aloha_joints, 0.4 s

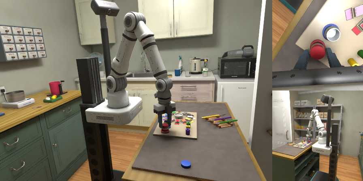R joints 23 25 132 -1 23 -159, 407 -152 69, -1 0 -100, 69 72 -1, 45. Torso joints 560. Base. Camera 586 -1019 486, -35 91 -24, 94 34 -7
[0.410, 0.429, 2.312, -0.010, 0.408, -2.774, 0.41, 0.560, 0.000, 0.000, 0.000]

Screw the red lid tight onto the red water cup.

[0.410, 0.429, 2.312, -0.010, 0.407, -2.867, 0.41, 0.560, 0.000, 0.000, 0.000]
